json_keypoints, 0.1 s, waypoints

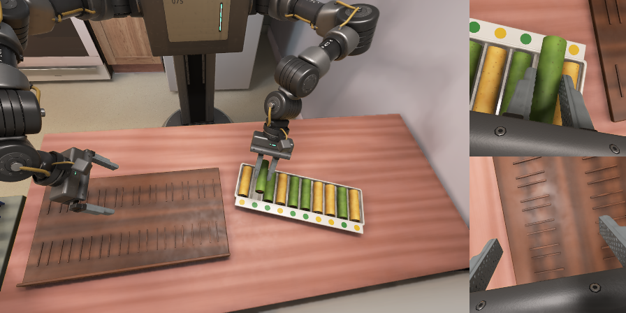R 665 -295 144, 3 50 -87, 100 -6 0, 110. L 676 112 103, 53 -23 -82, -40 -92 0, 27. Base. Camera 932 -93 725, -46 19 -87, 21 97 10
{"right": {"points": [661.7, -354.5, 247.8, 600.4, -290.8, 143.8, 730.2, -298.6, 143.8]}, "left": {"points": [612.9, 138.7, 201.3, 666.7, 90.1, 102.9, 685.4, 133.3, 103.0]}, "base": [0.0, 0.0, 0.000]}

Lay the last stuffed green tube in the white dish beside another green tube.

{"right": {"points": [660.3, -354.0, 246.9, 599.9, -289.5, 142.9, 729.5, -298.7, 143.1]}, "left": {"points": [608.4, 141.8, 151.0, 662.1, 92.9, 53.0, 680.3, 132.5, 52.9]}}
